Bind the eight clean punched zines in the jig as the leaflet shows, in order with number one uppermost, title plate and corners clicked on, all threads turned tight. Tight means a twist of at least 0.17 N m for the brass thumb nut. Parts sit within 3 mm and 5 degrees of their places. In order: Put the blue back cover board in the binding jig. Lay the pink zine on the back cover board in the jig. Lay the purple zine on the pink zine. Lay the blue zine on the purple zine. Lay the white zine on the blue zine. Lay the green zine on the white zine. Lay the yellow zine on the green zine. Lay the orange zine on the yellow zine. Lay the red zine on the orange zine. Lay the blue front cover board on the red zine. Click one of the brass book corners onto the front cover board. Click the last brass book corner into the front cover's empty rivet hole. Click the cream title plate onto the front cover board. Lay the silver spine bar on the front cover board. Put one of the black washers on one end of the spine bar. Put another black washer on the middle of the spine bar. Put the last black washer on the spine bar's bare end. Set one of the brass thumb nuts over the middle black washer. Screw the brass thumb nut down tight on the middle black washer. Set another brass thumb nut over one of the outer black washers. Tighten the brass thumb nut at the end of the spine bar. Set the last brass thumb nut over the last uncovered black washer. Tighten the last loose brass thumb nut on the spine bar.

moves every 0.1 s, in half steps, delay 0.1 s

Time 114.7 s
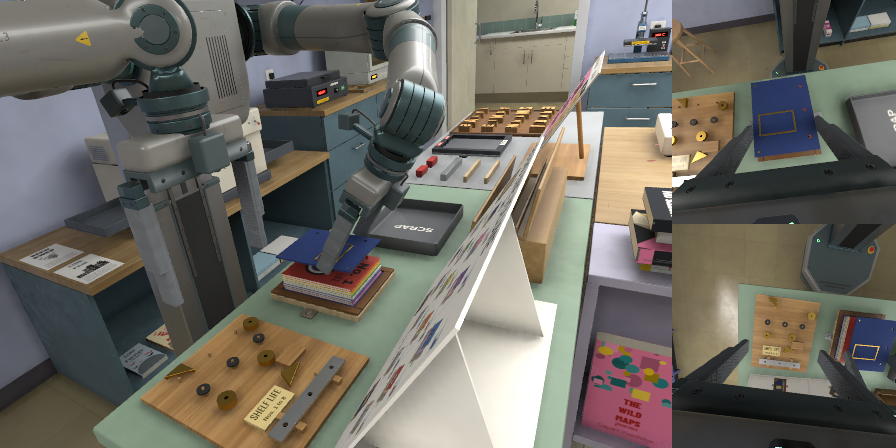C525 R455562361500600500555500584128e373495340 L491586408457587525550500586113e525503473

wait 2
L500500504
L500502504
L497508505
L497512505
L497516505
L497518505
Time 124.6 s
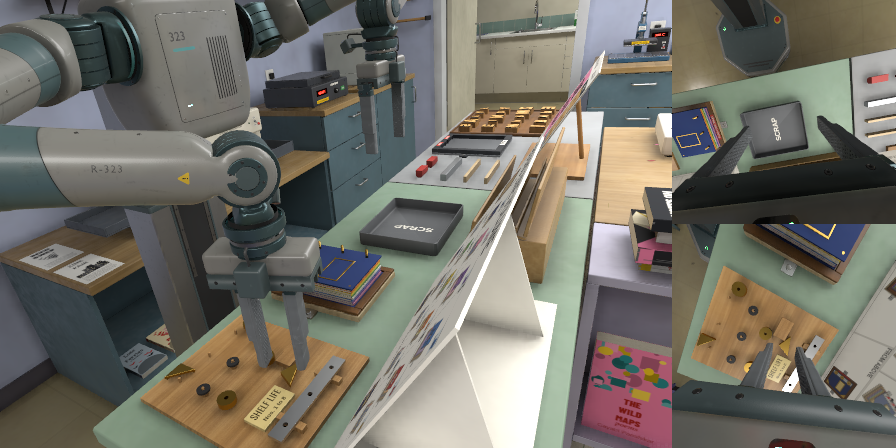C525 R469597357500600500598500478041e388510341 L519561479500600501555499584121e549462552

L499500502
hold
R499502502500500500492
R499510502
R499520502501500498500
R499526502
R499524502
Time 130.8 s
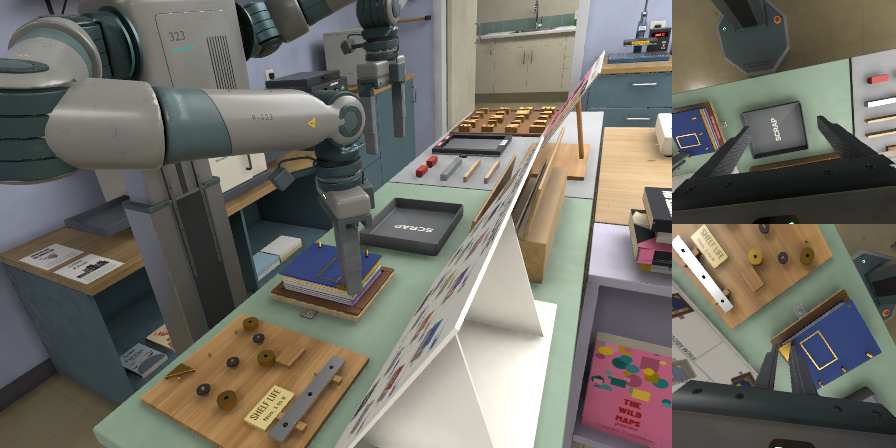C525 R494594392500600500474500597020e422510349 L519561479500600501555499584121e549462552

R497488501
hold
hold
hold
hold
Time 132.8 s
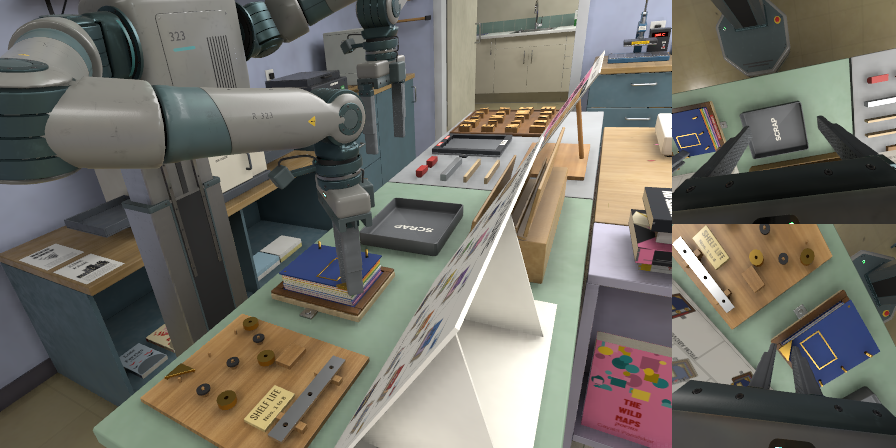C525 R493593392500600500474500597028e422509349 L519561479500600501555499584121e549462552

R462448486500512500500
R432466474500522500500e436480476
R400486458500534500500e403486469
R378496448500542500522
R365502443500546500500
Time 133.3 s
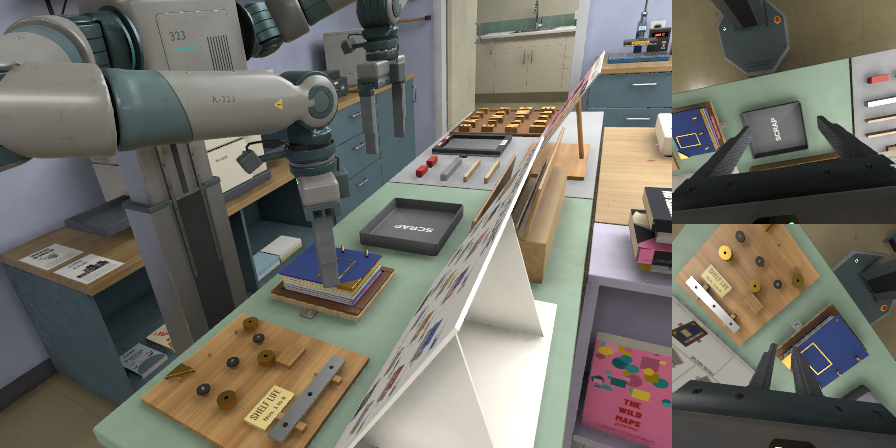C525 R480586386500600499490501599045e408505344 L519561479500600501555500584121e549462552

R359504440502548501500
R359504440501548503500
R359502440501548503500
R358502442499548502500
R361502441499548502500
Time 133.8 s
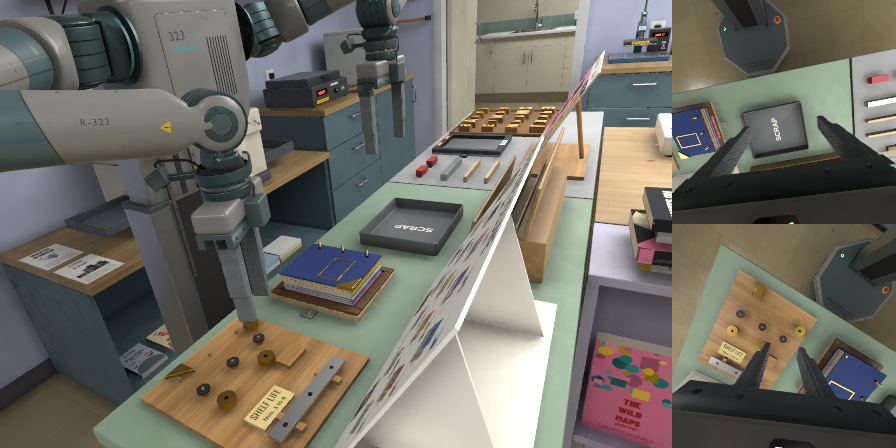C525 R453587374500600500523500597050e376505340 L519561479500600501555500584121e549462552

R365506443500548500500
R375510449500544500500
R401524461500534500500
R432538474499522502500
R464546487499512502500
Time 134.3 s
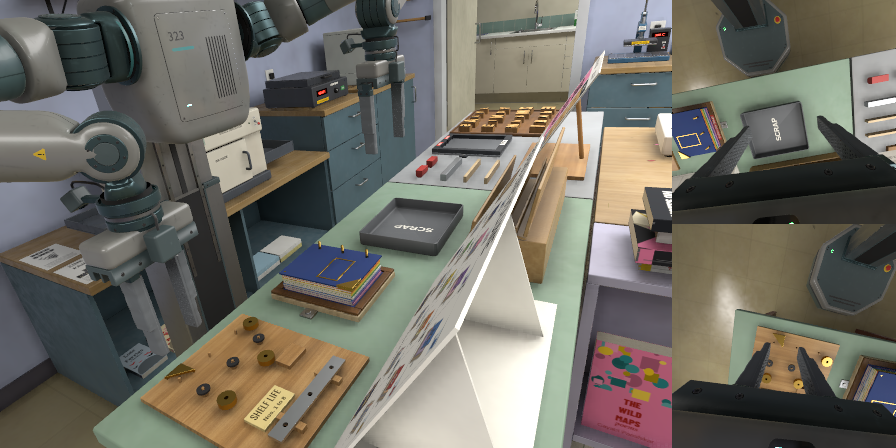C525 R430591364500600500548500588050e350503345 L519561479500600501555499584121e549462552

R485544494
R496530500
hold
hold
hold
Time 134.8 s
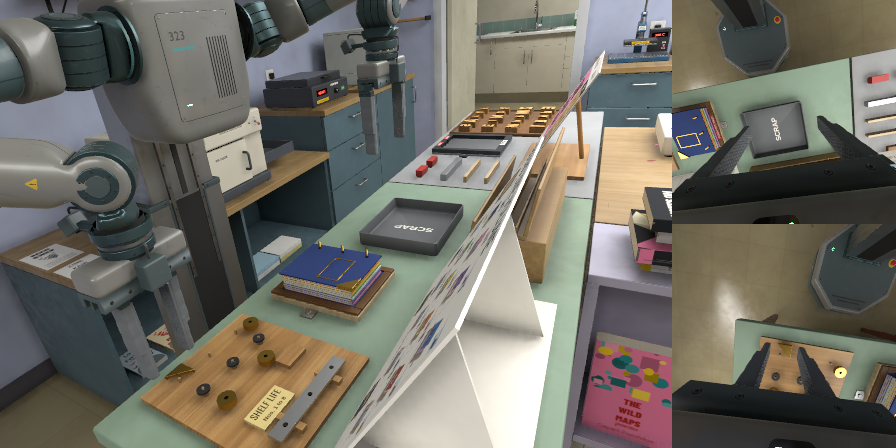C525 R428597363500600500550500586050e349504346 L519561479500600501555499584121e549462552

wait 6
R501496503
hold
hold
R499506502500502500492
R498516503e511500497
R498526503
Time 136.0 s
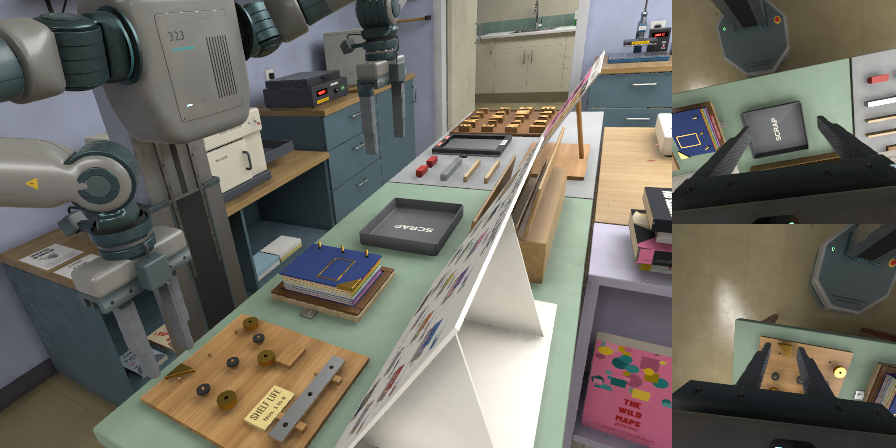C525 R428597363500600500551500586042e349505345 L519561479500600501555499584121e549462552

R498528503
R498524503
R498516503
R499508502
hold
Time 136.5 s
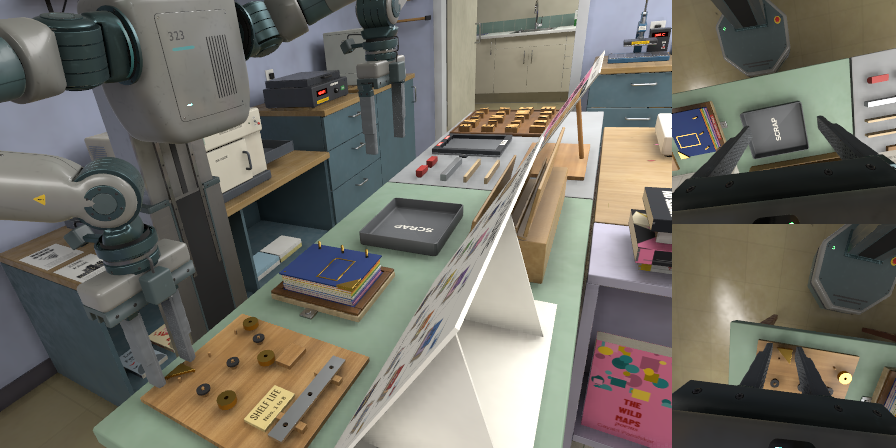C525 R428602363500600500551500586042e351505345 L519561479500600501555499584121e549462552

hold
hold
R501498503500500500460
R501498503500500500460
R501498503500500500462
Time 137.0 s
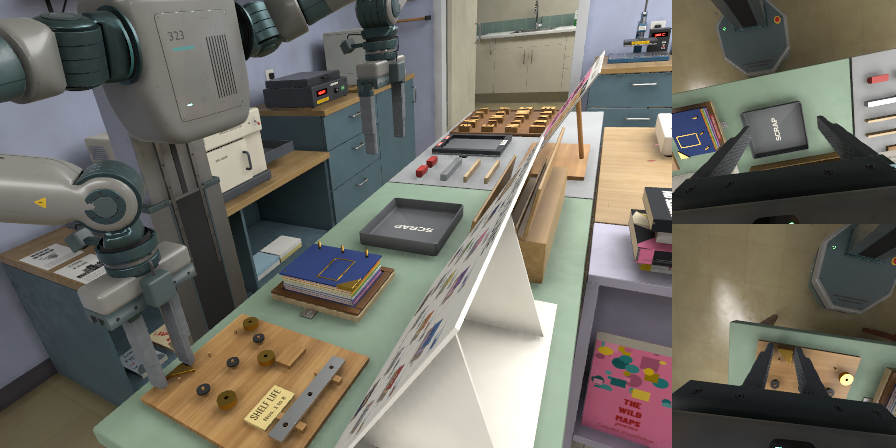C525 R428603363500600500551500586029e351505345 L519561479500600501555499584121e549462551

hold
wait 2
R498482503
R500464504500498500500
R507442513500490500500
R519430524500478500500
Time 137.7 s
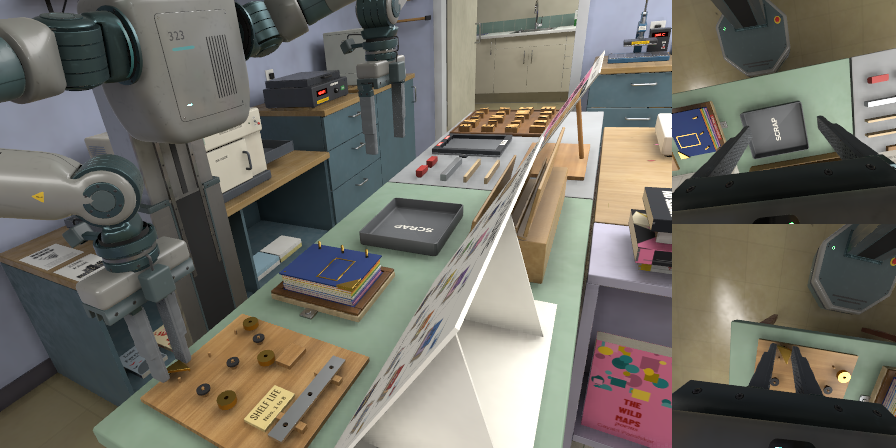C525 R428599363500600500550500587028e350504345 L519561479500600501555499584121e549462551

R537432548500454500500
R557440571500430500500
R572450588500412500500e608496475
R579458597500404500500
R581470600500400500500
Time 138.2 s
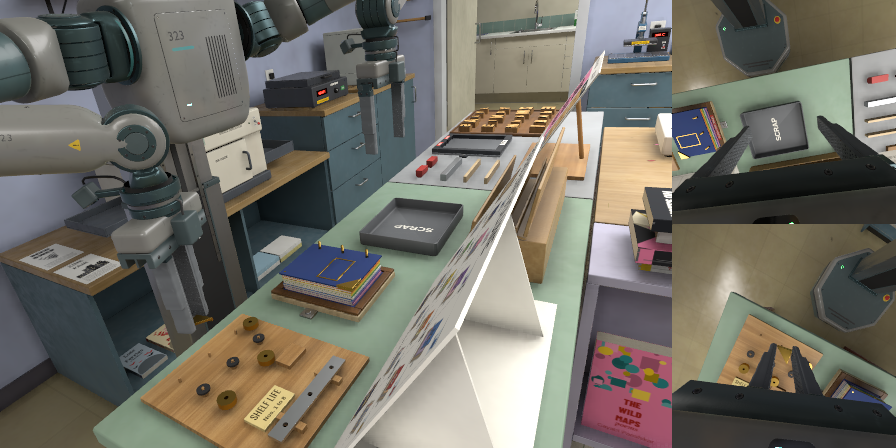C525 R439587376500600500507500600028e364503342 L519561479500600501555499584121e549462551

R580480602500398500500
R580488602500398500500
R580494602500398500500e656506504
R581496600500400500500e656502512
R577498596500404500500
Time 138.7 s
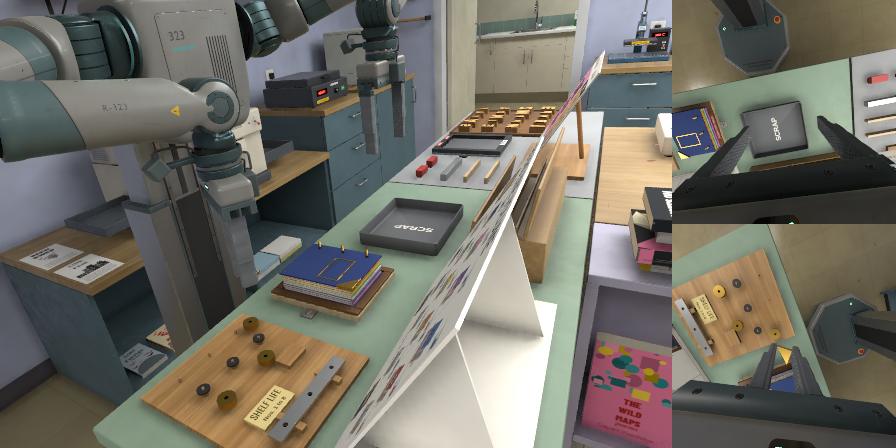C525 R456585396500600500440500580028e393504341 L519561479500600501555499584121e549462551

R563506581500422500500
R545514559501442498500
R526520535501466498500
R511520517
R502514505
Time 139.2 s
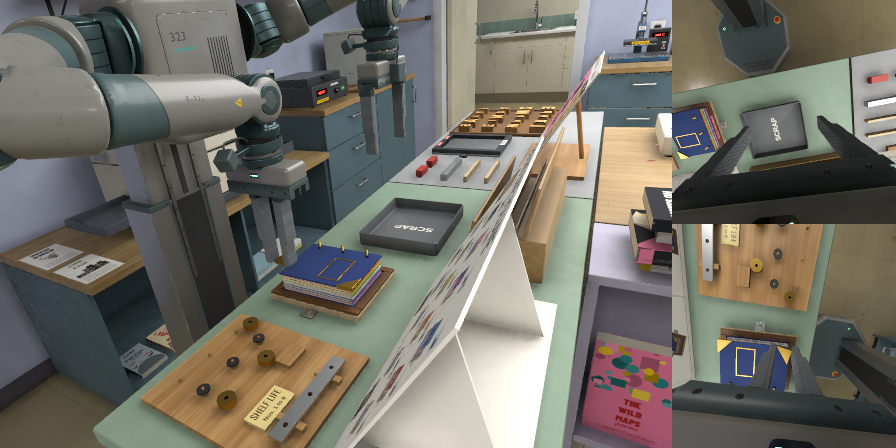C525 R465588407500600500414500551028e410506344 L519561479500600501555499584121e549462552

R499508502
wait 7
R497498501
hold
hold
R497502501500492500500
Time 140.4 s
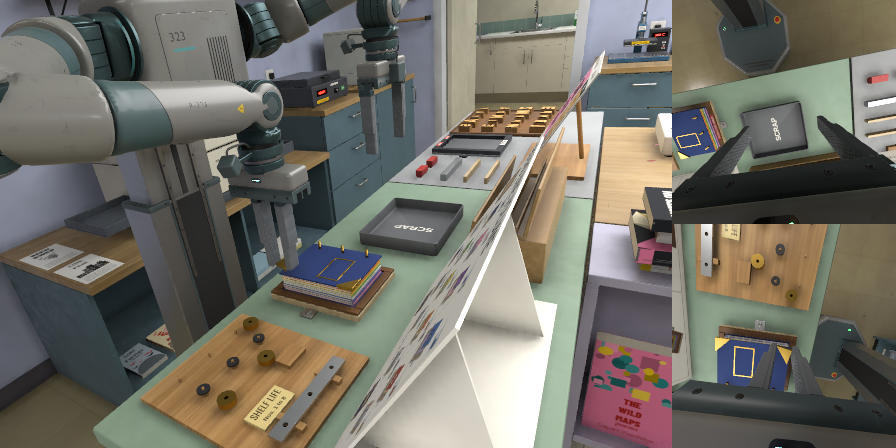C525 R465589407500600500414500551028e410507344 L519561479500600501555499584121e549462552

R498508503500482500500
R498514503502472501500
R497518505502466501500
R498518503500472500500
R498514503
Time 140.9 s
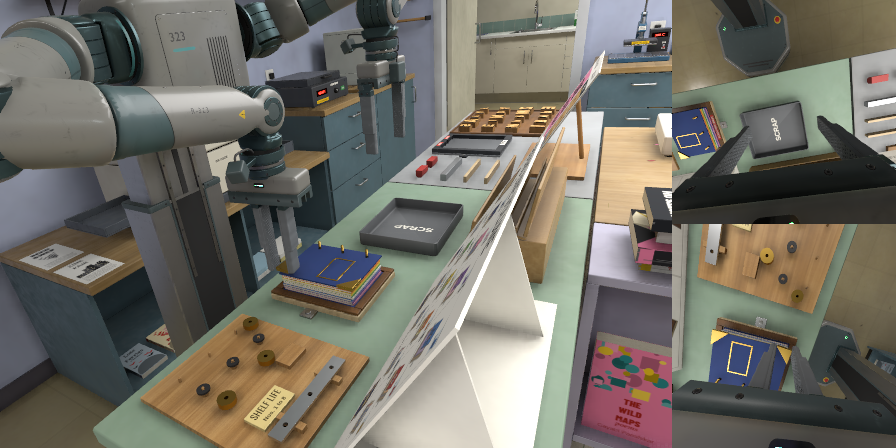C525 R465592408499600501407499536028e411508344 L519561479500600501555499584121e549462552

R499508502
R499504502500498500510
R499500502500498500508
hold
hold
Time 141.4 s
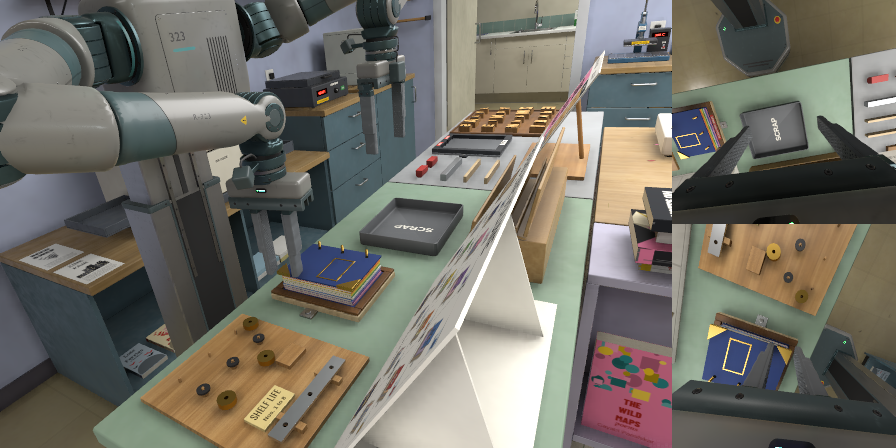C525 R465593408500600500405500532036e411509345 L519561479500600501555499584121e549462552

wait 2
R497488501
R497480501500496500500
R496478503500476500500
R495484504500452500500
R494490506500430500500e507478499
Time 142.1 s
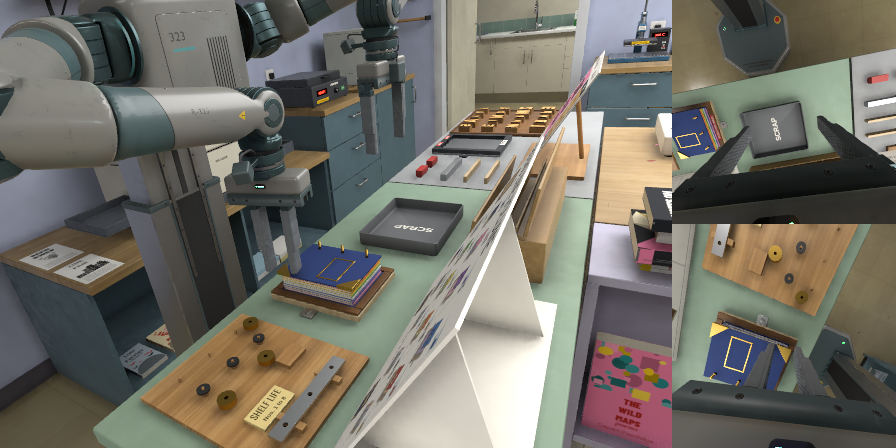C525 R465591408500600500404500526036e411507344 L519561479500600501555499584121e549462552

R493494508500422500496
R493496508500428500500
R493498508500440500500
R497498505500462500500
hold
